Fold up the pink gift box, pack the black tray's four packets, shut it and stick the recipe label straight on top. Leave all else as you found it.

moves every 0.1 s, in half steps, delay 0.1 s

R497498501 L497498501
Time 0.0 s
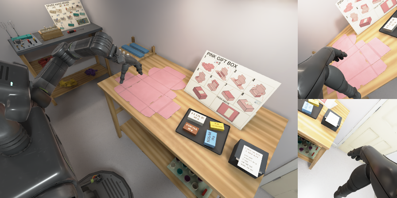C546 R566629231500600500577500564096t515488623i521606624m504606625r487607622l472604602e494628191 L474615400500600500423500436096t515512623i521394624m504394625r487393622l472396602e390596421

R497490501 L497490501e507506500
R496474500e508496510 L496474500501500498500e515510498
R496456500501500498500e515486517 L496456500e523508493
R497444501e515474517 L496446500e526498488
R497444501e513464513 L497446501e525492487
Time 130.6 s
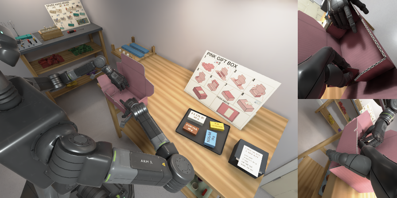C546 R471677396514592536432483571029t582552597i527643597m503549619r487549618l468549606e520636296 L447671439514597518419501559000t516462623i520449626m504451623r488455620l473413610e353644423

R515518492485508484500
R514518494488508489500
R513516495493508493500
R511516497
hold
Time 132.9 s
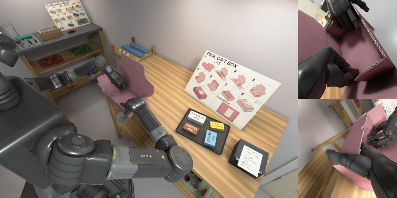C546 R472679394520596521430499571030t584551596i527643597m503549618r487549617l469548605e521635302 L447671439514597518419501559000t515462623i520449626m504451623r488455620l473413610e354644423

hold
R509536490486508501500
hold
hold
hold
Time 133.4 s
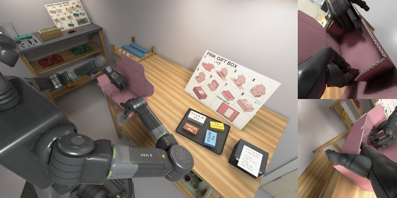C546 R472679393518596520430499571030t584550596i527643597m503548617r487548617l469548605e521634302 L447671439514597518419501559000t515462623i520449626m504451623r488455620l473413610e354644423

L500520500t502484494i500511496m500503499
L500514500t500499500i500499500m500501500r500501500l500499500
L500508500t500501500m500499500r500499500
L500500500t500501500i499498501m500498500r500498500l500498499
L501480501t500500499i500493502m500497500r500497500l500498499
L503462500t500501499i500493501m500497500r500496500l500497499
L504448498t500508500i500489499m500489501r499488501l500492497
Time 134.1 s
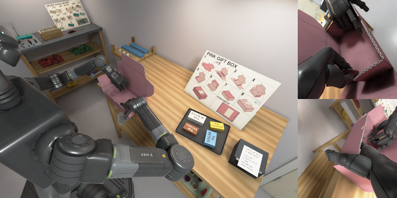C546 R472679393518596519430499571030t584551596i527643597m503548616r488547616l470546604e521634302 L447669439513598517419500559004t515465623i520444627m504449623r488451620l473411609e354642424

Rr502493496l502496498 L505442494t500510501m500489502r500487501
Rl503495497 L505436488t500507501i501493498m500491501r500492500l500496499
Rr502492495l503494496 L506436487t500501501m500496501r500494500
Rr501491494l503493496 L505458491t500497500r500496501l500502501
Rl502493496 Ll500503501
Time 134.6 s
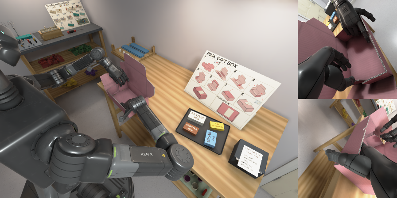C546 R472679393519597518431500572029t584551596i527643597m504547616r489545615l472544603e521634302 L447654436513598517419500559023t515474624i521435625m504437625r488438621l472405607e357637427

Rr501493495l501495497 Lt500498500m500499500l500503501
Lr500499500
Ll500503501
Ll501504501
Ll501505501
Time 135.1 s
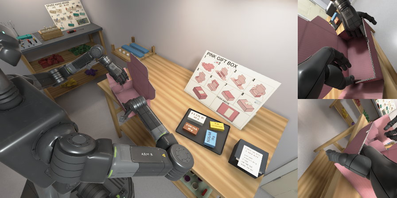C546 R472680393518597517431500573026t582552597i526643597m505543612r489540612l473538599e521634302 L447653436513598517419500559020t515471624i521435625m504436625r488435622l472409608e357637427

R507528490493504499500 L504502498l500503500
Ll500503500
Ll500504500
L503500500l500505500
Ll500505500
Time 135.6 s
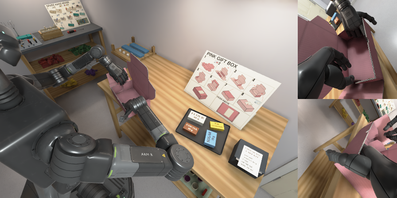C546 R472680393518597518431500573026t582552597i526643597m505543612r489540612l473538599e521634302 L448653436513598517419500559021t515471624i521435625m504436625r488435622l473418609e357637427

Ll500504500
L515498492497508500500t500496500i500505500m500505500r500505500l500504500
L546494477491520498500l500506500
L573490461486532495500t500496500i500506500m500505500r500505500l500506500
L587488455484538494500t500496500i500506500m500505500r500505500l500506500
L586490451486536495500t500496500i500506500m500505500r500505500l500505500
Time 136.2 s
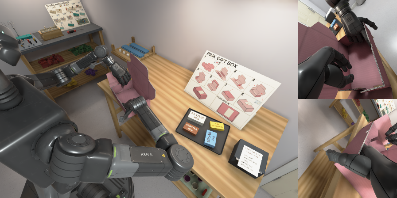C546 R472680393518597518431500573026t582552597i526643597m505543612r489540612l473538599e521634302 L458652431517598508429506570011t515467624i521441626m504441625r488441622l472426609e370636427

L585494442488530495500t500496500i500506500m500505500r500505500l500505500
L582498431493520496500t500496500i500506500m500505500r500505500l500505500
L577502419t500496500m500504500r500504500l500505500
L570506415499502499500t500495500m500503500l500505500
L558510425m500501500l500505500
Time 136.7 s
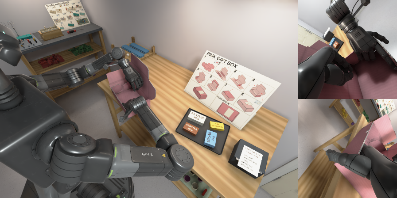C546 R472680393518597518431500573026t582552597i526643597m505543612r489540612l473538599e521634302 L478651414520598498444514582000t515461625i521449626m504449625r488448622l472435609e389635421

L545516441t501491497i500505498m500503499l500509500
L533524457t501489495i500507497m500503498l500509500
L521524471t500497499i500503499m500501500
L509516487t500497499
hold
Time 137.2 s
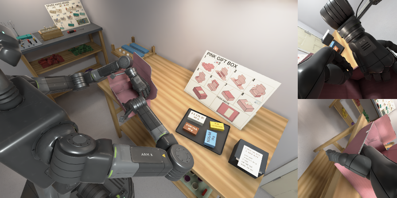C546 R472680393518597518431500573026t582552597i526643597m505543612r489540612l473538599e521634302 L487656401521598497444514582000t515458624i522448626m504450625r488449622l474447609e395638417

hold
L501500501
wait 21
L503506500
L501510499
L501514499
L501514499
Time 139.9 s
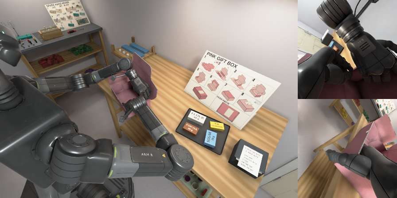C546 R472680393518597518431500573026t582552597i526643597m505543612r489540612l473538599e521634302 L487657401521598497444514582000t515459624i521449626m504450625r488449622l475447609e394639416

L501514499i499506498m500501499r500504500l498503501
L500518500l498504500
L501522501l498504500
Rt498502500 L500526503
Rt497506500r502495495l503497498 L499530504
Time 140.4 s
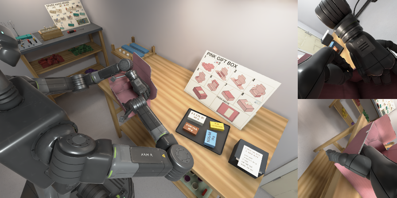C546 R472680393518597518431500573026t582552597i526643597m505543612r489540612l473538599e521634302 L487658400522597497444515582000t514460624i521451625m504452624r488453622l474451609e394639416

Rt495508500i502501500r503493494l504496496 L499534504t501496499i500504499
Rt495508500i503500501l504496496 L499538504
R503500503500500500500i504499501r503492493l504495495 L503500503500500500500t501493497i500505498m500500501
L502500504t501492497
R503502503497502500500 Li500503499m500499501r500498500l499498500
